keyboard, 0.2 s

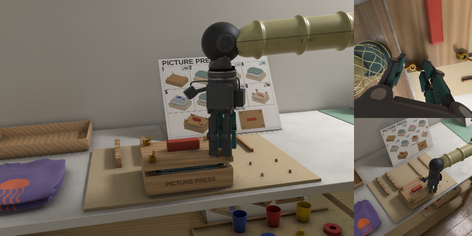R 96 266 739, 1 100 -1, 33 1 94, 45. Base. Camera 376, -1 26 97, 100 4 0

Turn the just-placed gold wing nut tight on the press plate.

> q22
